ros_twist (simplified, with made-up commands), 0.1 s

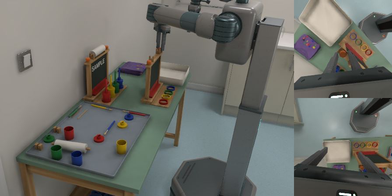R 423 -385 1190, 1 0 -100, 0 100 0, 128. L 584 -210 1060, 1 1 -100, -89 46 0, 41. Base. Camera -208 1606 1671, 38 -80 -46, -89 -46 6

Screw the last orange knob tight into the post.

right_twist: {linear: {x: 0.000, y: 0.000, z: 0.000}, angular: {x: 0.00, y: 0.00, z: 0.00}}
right_gripper: {position: 0.128}
left_twist: {linear: {x: 0.000, y: 0.000, z: 0.000}, angular: {x: 0.00, y: -0.01, z: 0.02}}
left_gripper: {position: 0.001}
cmd_vel: {linear: {x: 0.000, y: 0.000}, angular: {z: 0.00}}
